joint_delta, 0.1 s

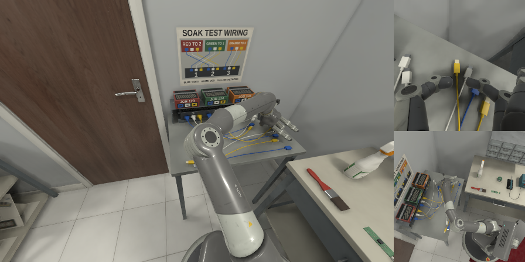R joints -53 59 -86 90 36 54 81, 771 -66 42, 45 -46 -76, -62 -78 11, 26, tips 0 -25 158, 30 125 157, 0 23 161, -30 125 156. Torso joints 500. Base. Head 17 41. Camera 37 207 558, 71 20 -67, 28 -96 1

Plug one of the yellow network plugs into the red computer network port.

R524506511479504501499499t500500500i500500500m500500500r500500500 B500500500
